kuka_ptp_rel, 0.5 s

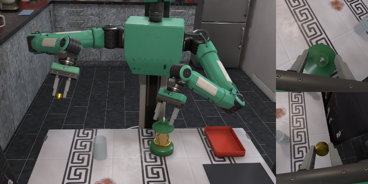R joints 92 58 -79 108 -117 81 -145, 673 -333 236, 61 -8 -79, 17 -96 23, 30. L joints 56 25 -43 108 -135 94 28, 658 92 150, 52 -26 -81, -45 -89 0, 62. Torso joints 510. Base. Camera 1687 105 779, -89 -10 -44, -13 99 2

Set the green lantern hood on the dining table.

R: GRIP(0.0)
L: PTP_REL {A1 0.03, A2 -0.02, A3 -0.02, A4 -0.06, A5 0.04, A6 0.05, A7 -0.02}
L: GRIP(24.3)
